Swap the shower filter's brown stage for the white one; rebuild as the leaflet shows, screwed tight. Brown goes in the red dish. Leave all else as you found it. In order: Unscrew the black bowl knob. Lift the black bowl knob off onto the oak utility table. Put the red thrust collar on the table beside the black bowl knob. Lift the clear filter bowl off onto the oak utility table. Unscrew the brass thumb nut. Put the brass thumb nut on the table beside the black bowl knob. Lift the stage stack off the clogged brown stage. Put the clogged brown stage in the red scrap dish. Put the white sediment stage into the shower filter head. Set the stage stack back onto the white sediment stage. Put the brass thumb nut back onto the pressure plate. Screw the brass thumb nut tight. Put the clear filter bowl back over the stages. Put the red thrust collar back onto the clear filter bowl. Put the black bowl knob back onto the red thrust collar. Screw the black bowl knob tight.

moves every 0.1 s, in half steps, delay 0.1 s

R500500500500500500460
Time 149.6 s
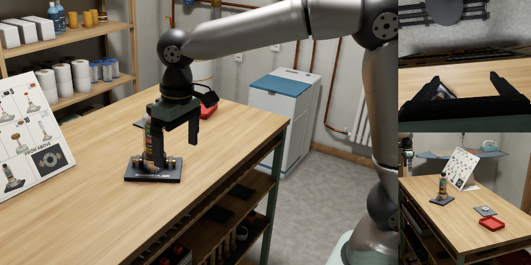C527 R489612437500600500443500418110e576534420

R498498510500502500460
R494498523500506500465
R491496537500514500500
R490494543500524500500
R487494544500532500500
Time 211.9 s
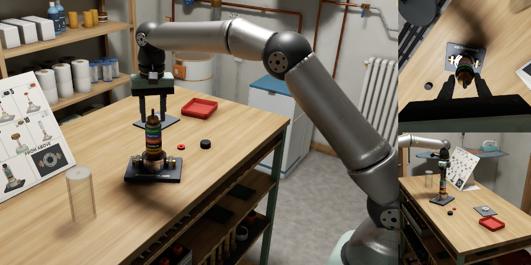C527 R470622499500600500401500487042e545559449

R500500500500610500500
R500502500500610500500e494500492
R500502500500608500500
R502500500500608500500
R500500498500608500500
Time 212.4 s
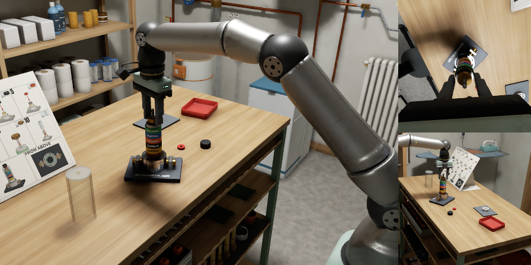C527 R470622499500600500439500579042e543559446

R500500500500606500500
R500500500500586500500
R498498500500556500460
R500498500500508500460
R501500502500462500461
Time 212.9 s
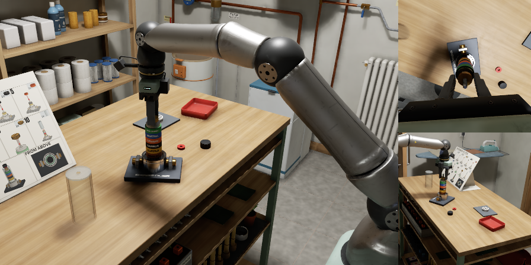C527 R470622499500600500510500600029e540560442

R500500500500426500500
R500500500500402500500
R500500498500390500500
R500500500500390500500
R500500500500392500500
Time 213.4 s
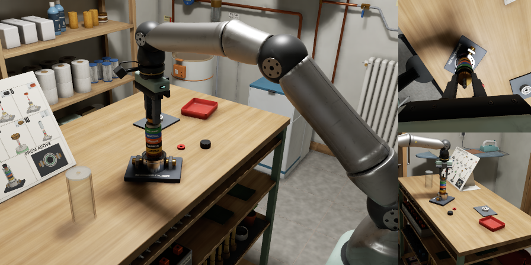C527 R470622499500600500434500575029e542559445

R500500500500392500500
R500500500500390500500
R500500500500390500500
R500500500500392500500
R500500500500392500500
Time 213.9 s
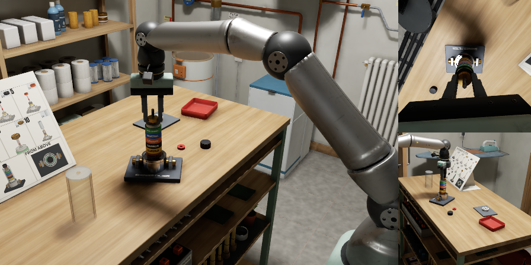C527 R470622499500600500402500480029e545559449

R500500500500390500500
R500500500500390500500
R500500500500392500500
R500500500500392500500
R500500498500392500500
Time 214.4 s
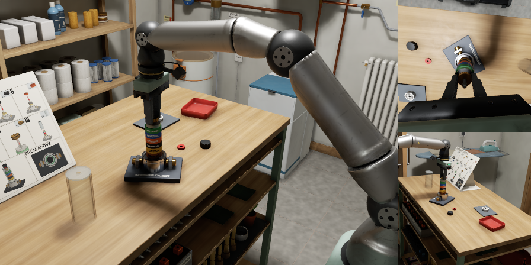C527 R470622499500600500468500405029e548559453

R500500500500390500500
R500500500500390500500
R500500500500392500500
R500500498500392500500
R500500498500390500500
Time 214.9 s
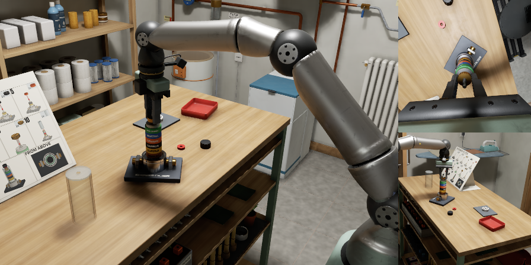C527 R470621499500600500566500425029e550560458

R500500498498390500500
R500500500500392500500
R500500500500392500500
R500500498500394500500
R500500498500414500500
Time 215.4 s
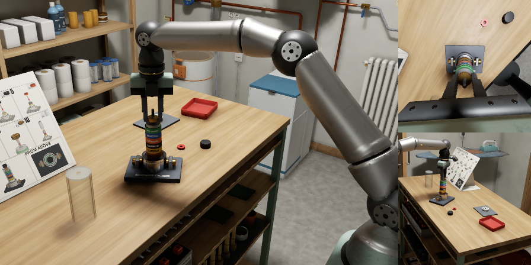C527 R470621499500600500598500519029e553561463

R500500498498440500500
R500500500500468500500
hold
hold
R500500498500522500513
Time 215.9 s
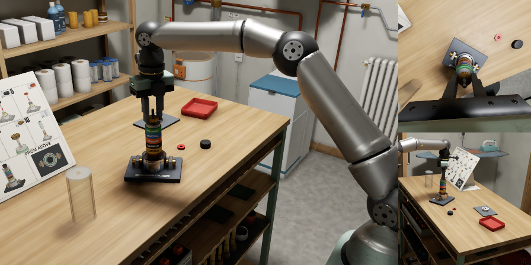C527 R470621499500600500584500555029e554562465

R500500498500550500500
R500500500500578500500
R500500502500598500500
R500500500500606500500
R500500500500610500500
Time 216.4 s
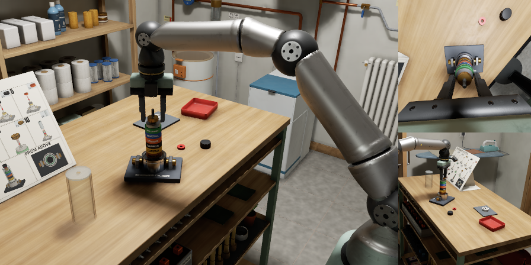C527 R470621499500600500600500492042e553561462

R500500500500610500500
R500500500500608500500
R500500500500608500500
R500500500500608500500e494498490
R500500500500608500500
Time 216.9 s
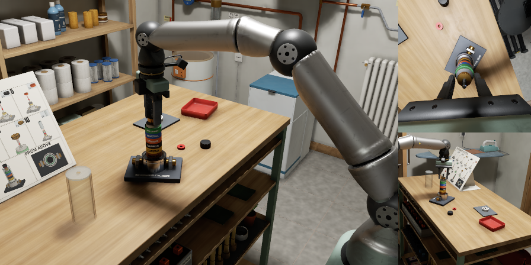C527 R470622499500600500543500410042e550559457

R502500500498610500500
R500500500500608500500
R500500500500608500500
R500500500500608500500
R500500500500610500500
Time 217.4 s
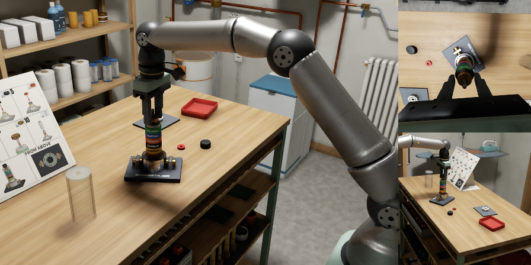C527 R470622499500600500443500418042e548558453

R500500500500610500500
R500500500500608500500
R500500500500608500500
R500500500500608500500
R500500500500608500500
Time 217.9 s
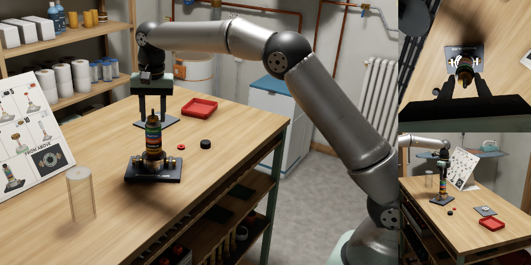C527 R470621499500600500400500508042e545558449

R500500500500610500500
R500500500500610500500
R500500500500608500500
R500500500500608500500
R500500500500606500500
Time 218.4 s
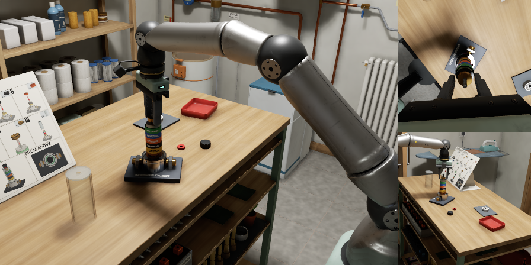C527 R470621499500600500457500590042e542559444

R500500500500586500500
R500500500500556500460
R500500500500508500460
R500500500500462500461
R500500500500424500500
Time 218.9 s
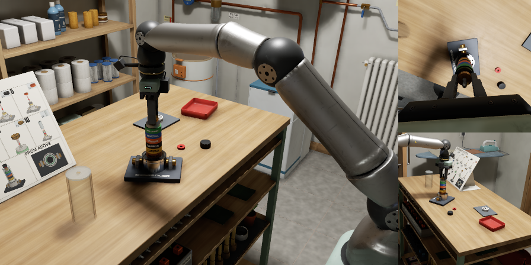C527 R470621499500600500502500600029e540560442

R500500500500402500500
R500500500500392500500
R500500498500390500500
R500500498500392500500
R500500498500392500500
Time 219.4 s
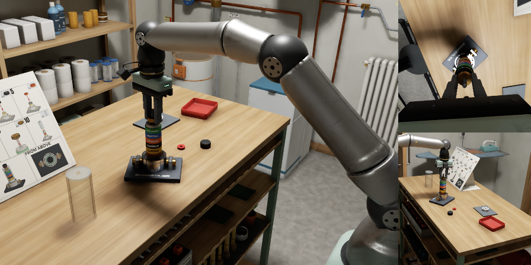C527 R470621499500600500420500559029e543559445

R500500498500392500500
R500500498500390500500
R500500498498390500500
R500500498498390500500
R500500498500392500500
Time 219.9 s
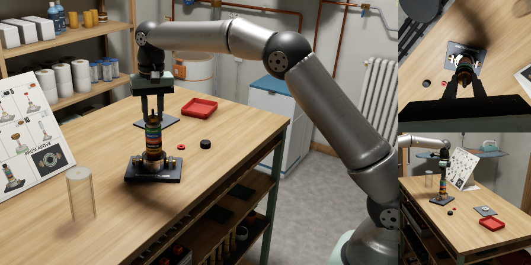C527 R470621499500600500408500460029e546559450

R502500499500392500500
R502500499498392500500
R502500499498392500500
R502500499500390500500
R502500499500390500500
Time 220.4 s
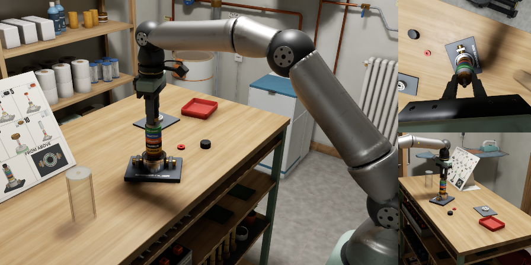C527 R470621499500600500488500401029e548559454

R502500499498392500500
R502500499498392500500
R502500500500390500500
R502500500500390500500
R502500500500392500500
